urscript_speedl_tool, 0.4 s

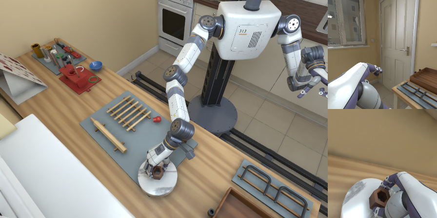R -26 781 284, -4 97 -24, -92 -13 -38, 38, tips 16 20 124, 24 73 125, 6 73 125, -10 40 59, -21 39 54. L 634 593 521, -40 67 -63, -50 42 76, 96, tips 15 12 123, 23 -106 124, 6 -106 125, -10 -40 66, -21 -39 60. Base. Camera 850, 0 78 62, 100 0 0

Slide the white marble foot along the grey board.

speedl(in_tool([-0.028, 0.019, -0.042, 0.03, 0.02, -0.09]), a=5) # right
rq_move(193) # right
set_thumb([0.000, 0.000, 0.000]) # right
set_index([0.000, 0.000, 0.000]) # right
set_middle([0.000, 0.000, 0.000]) # right
set_ring([0.000, 0.002, -0.003]) # right
set_little([-0.001, 0.004, -0.005]) # right
speedl(in_tool([0.000, 0.000, 0.000, 0.00, 0.00, 0.00]), a=5) # left
rq_move(0) # left
set_thumb([0.000, 0.000, 0.000]) # left
set_index([0.000, 0.000, 0.000]) # left
set_middle([0.000, 0.000, 0.000]) # left
set_ring([0.000, 0.000, 0.000]) # left
set_little([0.000, 0.000, 0.000]) # left
set_base([0.000, 0.000, 0.000])
